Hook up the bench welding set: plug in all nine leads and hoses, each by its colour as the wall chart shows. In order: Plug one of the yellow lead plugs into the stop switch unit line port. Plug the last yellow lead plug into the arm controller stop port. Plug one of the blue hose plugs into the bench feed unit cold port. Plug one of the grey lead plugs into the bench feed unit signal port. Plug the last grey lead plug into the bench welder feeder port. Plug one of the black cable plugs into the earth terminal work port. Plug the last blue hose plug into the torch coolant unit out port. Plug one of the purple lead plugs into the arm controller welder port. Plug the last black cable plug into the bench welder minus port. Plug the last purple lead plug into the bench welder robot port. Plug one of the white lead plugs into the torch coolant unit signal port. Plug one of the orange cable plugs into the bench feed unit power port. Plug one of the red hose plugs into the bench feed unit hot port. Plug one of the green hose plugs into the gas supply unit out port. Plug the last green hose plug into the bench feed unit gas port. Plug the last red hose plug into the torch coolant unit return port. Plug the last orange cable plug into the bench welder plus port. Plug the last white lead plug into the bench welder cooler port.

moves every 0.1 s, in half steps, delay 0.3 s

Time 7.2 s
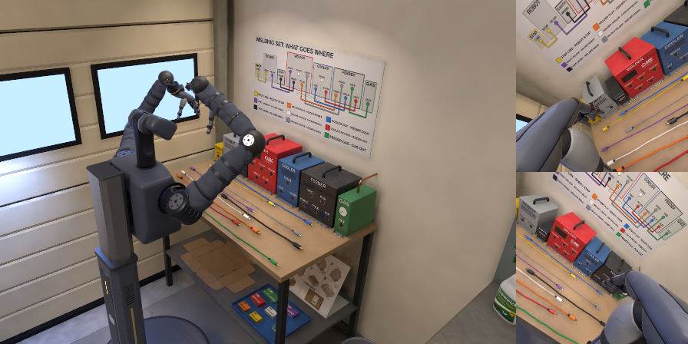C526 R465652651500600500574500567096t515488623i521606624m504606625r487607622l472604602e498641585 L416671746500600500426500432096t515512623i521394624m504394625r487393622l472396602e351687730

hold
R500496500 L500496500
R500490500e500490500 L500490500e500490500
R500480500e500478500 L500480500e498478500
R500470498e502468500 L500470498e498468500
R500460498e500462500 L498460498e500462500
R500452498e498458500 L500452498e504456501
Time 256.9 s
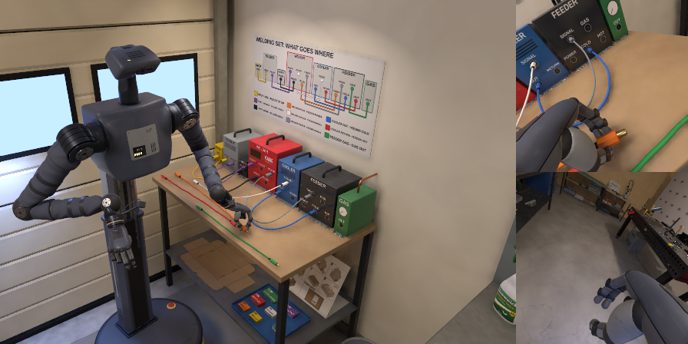C526 R394741543519598497530491405023t515528624i524566626m506566625r490541566l478539560e296704570 L492771656512598487415503447014t514469624i524440625m506439625r490459557l479460552e434697719

L564482541494464507500t502485495i499508497m500506497r500499499e523508489
L554490535492464506500t502486496l500499500e518514484
L545494529492464506500e515518479
L539496525493464505500e516520475
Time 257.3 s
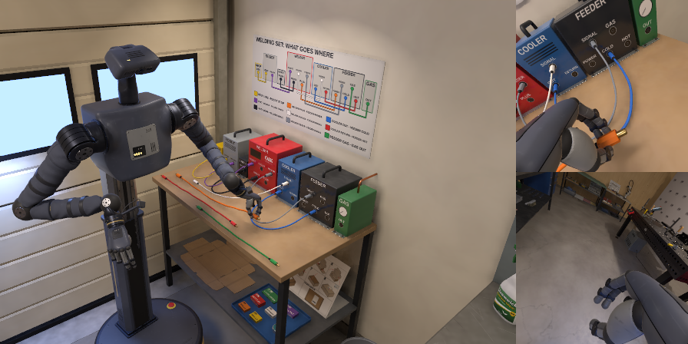C526 R394741543519598497530491405023t515528624i524566626m506566625r490541566l478539560e296704570 L506762665510598485430496429015t514469624i524440626m506439625r490458556l478459551e439695719

L537500525493462505500e516522475
L534502522491462504500e516522473
L532502520491464504500
L530502519491464502500
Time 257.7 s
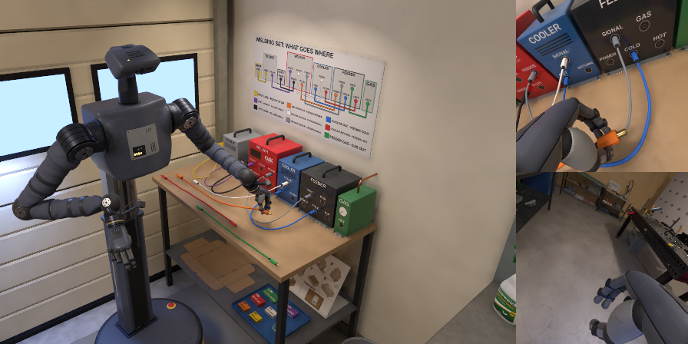C526 R394741543519598497530491405023t515528624i524566626m506566625r490541566l478539560e296704570 L515761671510598482450489414015t514469624i524441625m506439625r490457556l478458551e442698715

L529502519491464502500
L529502519491464502500
L527504518492464500500
L527506516492464500500
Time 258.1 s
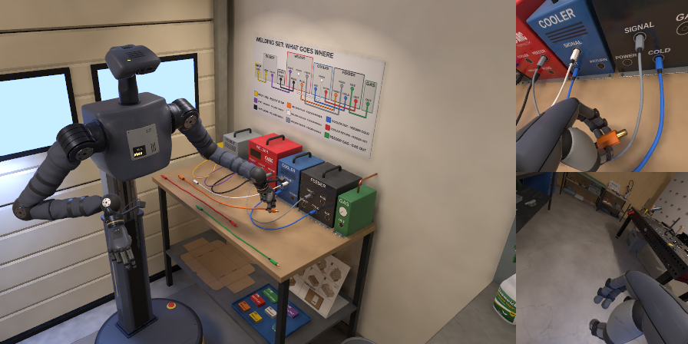C526 R394741543519598497530491405023t515528624i524566626m506566625r490541566l478539560e296704570 L522761675513597478476482405015t514469624i524441625m506439625r490457556l478458551e445703709

L527504516490464500500
L527504518490464498500e522506476
L527506518492462498500
L527506518490462498500
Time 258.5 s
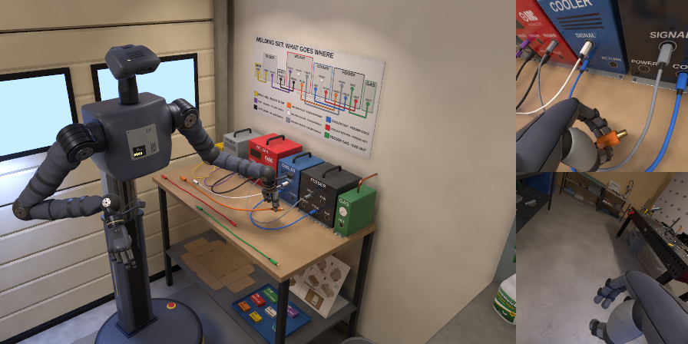C526 R394741543519598497530491405023t515528624i524566626m506566625r490541566l478539560e296704570 L529762680519595475506474404015t514469624i524441625m506439625r490457556l478458551e450708701

L527508516490464498500
L529508519493464496500
L530510519493464494500t504486496
L536518523491464494500
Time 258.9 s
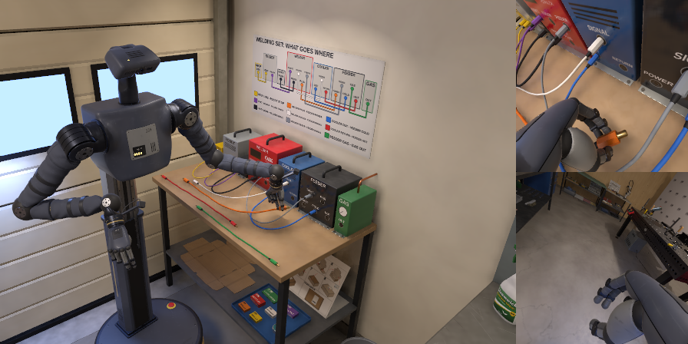C526 R394741543519598497530491405023t515528624i524566626m506566625r490541566l478539560e296704570 L536764684528593475533466412015t513469624i524441625m506439625r490457556l478458551e454709695

L545528529493466494500t505485496m499507497
L537526525495476497500
L518512512498490498500t505483495i498509497m499508497
Lt504481494i498510497m500509497
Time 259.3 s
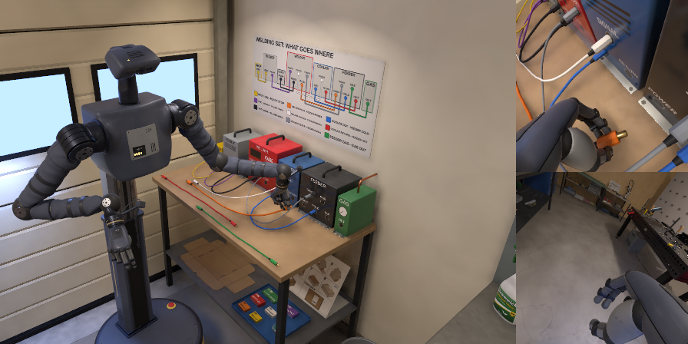C526 R394741543519598497530491405023t515528624i524566626m506566625r490541566l478539560e296704570 L544767689537590478554459426015t514469624i524441625m506439625r490457556l478458551e461709689

Lt504483495i498509497m500508497
Lt504482494i498510496m500509496
Lt504480493
hold
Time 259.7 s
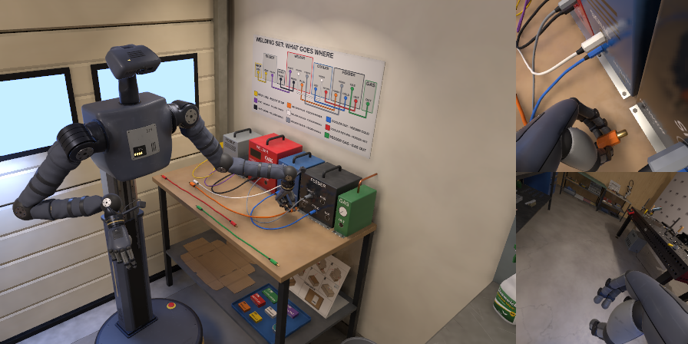C526 R394741543519598497530491405023t515528624i524566626m506566625r490541566l478539560e296704570 L548770691540589480558458431014t514469624i524441625m506439625r490457556l478458551e464708688

L502502500
hold
hold
hold
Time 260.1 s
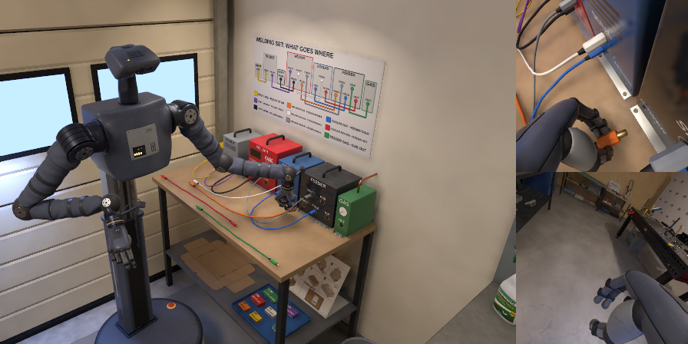C526 R394741543519598497530491405023t515528624i524566626m506566625r490541566l478539560e296704570 L548770691540589480558458430014t514469624i523441625m507439625r490457556l478458551e464708688

L519500517497490505500
L536500533494484509500
L536498531495488505500
L526500522
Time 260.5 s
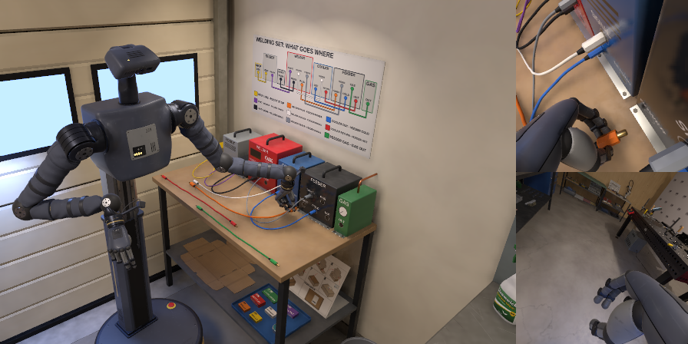C526 R394741543519598497530491405023t515528624i524566626m506566625r490541566l478539560e296704570 L549770693539590480561458432014t514469624i523441625m507439625r490457556l478458551e466707687

L515498516t505484495i499509497m499508496
L508498510500500500500t504486496i499508498m499507497
L507498506t504487496
L507498506t504485495i498509497
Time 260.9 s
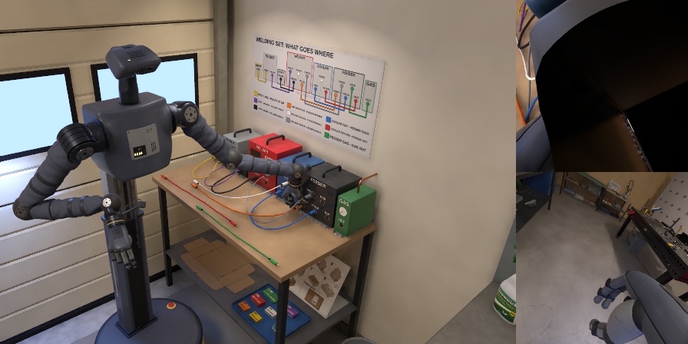C526 R394741543519598497530491405023t515528624i524566626m506566625r490541566l478539560e296704570 L555770698538590480565458437014t514469624i523441625m507439625r490457556l478458551e474702685

L510500509t504483495m499508497
L512500509t505480494i498510496m500509496
L510498509
Lt505481494m500509496
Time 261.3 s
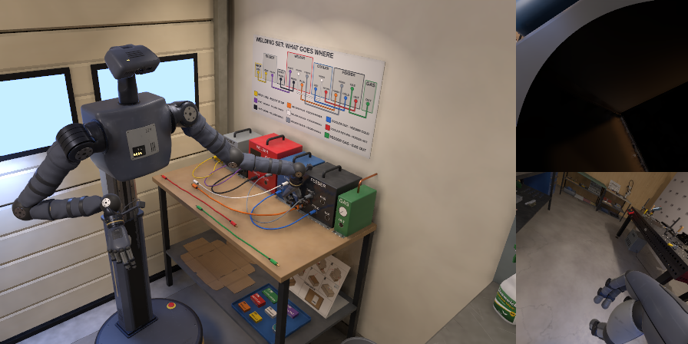C526 R394741543519598497530491405023t515528624i524566626m506566625r490541566l478539560e296704570 L556770699538590479565458437014t514469624i523441625m506439625r490457556l478458551e477700685

hold
hold
L508498502
L515498506t506471489i498514495m499513494
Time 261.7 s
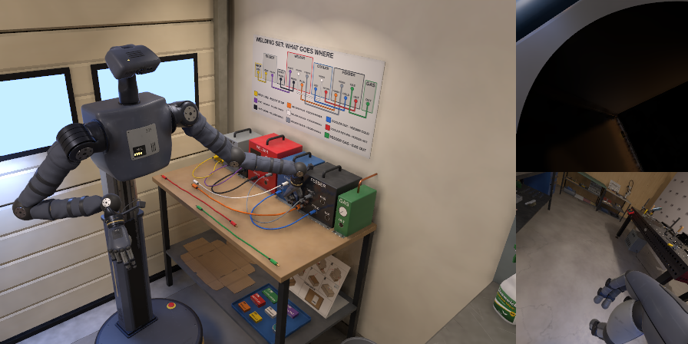C526 R394741543519598497530491405023t515528624i524566626m506566625r490541566l478539560e296704570 L557770700538590480565458437014t514469624i523441625m506439625r490457556l478458551e478699685

L519496508t507466485i498517493m499516492
L518496510t507466484i497519492m499517492
L518496510
L520496511m499518491
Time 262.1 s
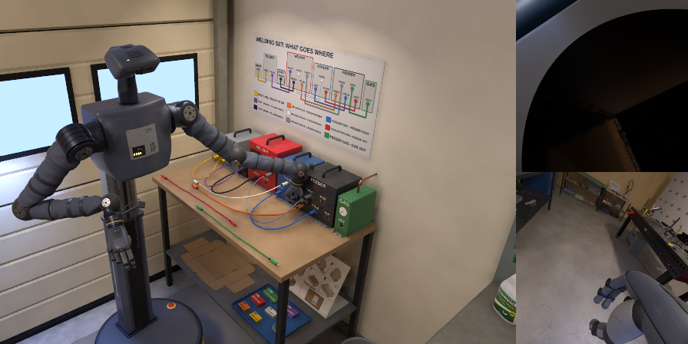C526 R394741543519598497530491405023t515528624i524566626m506566625r490541566l478539560e296704570 L559770701538590480565458437013t514468624i524441625m506439625r490457556l478458551e480697684

hold
hold
L515498507
hold
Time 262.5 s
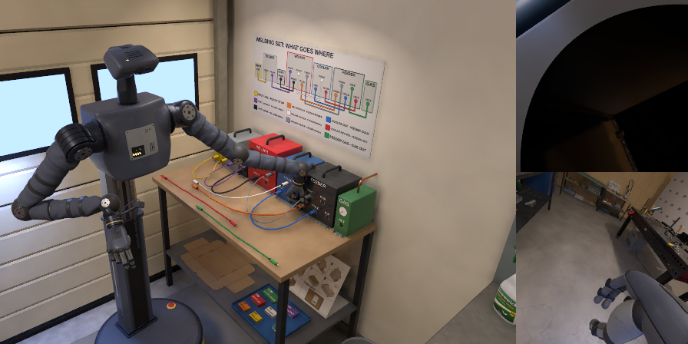C526 R394741543519598497530491405023t515528624i524566626m506566625r490541566l478539560e296704570 L560770701537591480566459437013t513467624i523440625m508439625r490457556l478458551e483695683

L511496505t509469486i497519492m497517492
L502500500t509472489i498517494m497515493
L490502498t508475490i498516494
L490502498t507476491i498515494m498514493
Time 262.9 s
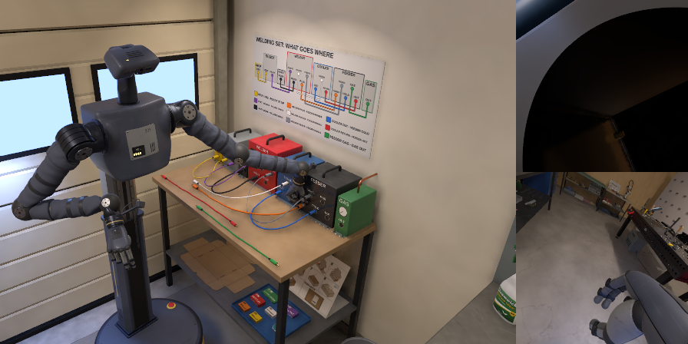C526 R394741543519598497530491405023t515528624i524566626m506566625r490541566l478539560e296704570 L560770702537590480566459437013t513468624i523440625m508439625r490457556l478458551e483695683

L493502496t506477492i497513495m498512495
Lt506477492
Lt506477492i498511495m499511495
L495502497t504483495i499509497m500508497
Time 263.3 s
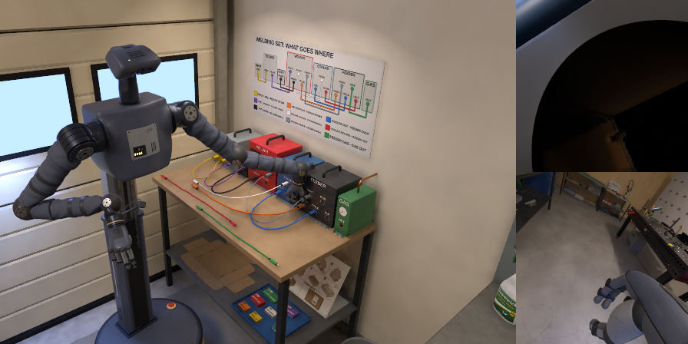C526 R394741543519598497530491405023t515528624i524566626m506566625r490541566l478539560e296704570 L560770702539590480565458437014t515469624i524441625m506440625r490457556l478458551e480697684

Lt501494499i500503499m500503499
Lt500501500i500499500m500499500
Lt500502500i499498500m500498500
Lt499502500i499496500m500497500
Lt499503499i500496500m500496500
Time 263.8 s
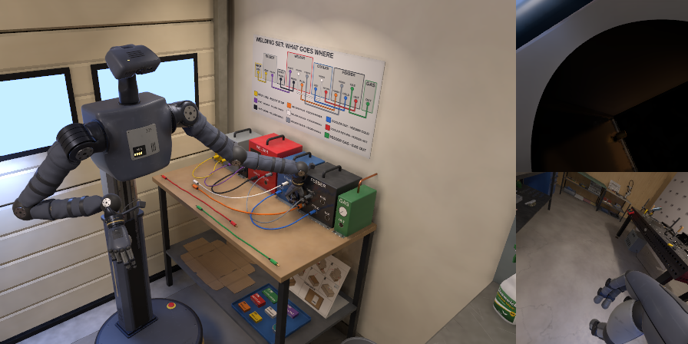C526 R394741543519598497530491405023t515528624i524566626m506566625r490541566l478539560e296704570 L559770701539590480565458437016t516471625i524441625m506439625r490457556l478458551e480698684

Lt499503499i500494500m500495500r500500503l500502504
Lt499501500r500501504l500501503
Li500497500r500502507l501502505
Lr500501504l500500503
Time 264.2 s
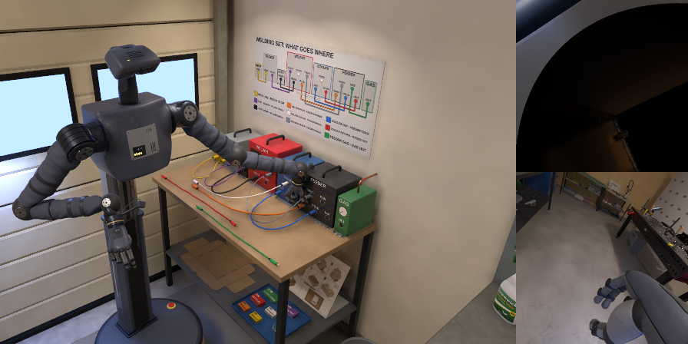C526 R394741543519598497530491405023t515528624i524566626m506566625r490541566l478539560e296704570 L559770701538590480565458437025t516475624i524436625m506434625r490457557l478459552e479698684

Lt500499500r500499503l500500503
Lr500500502l500500502
L500498500
L494488501r500500502
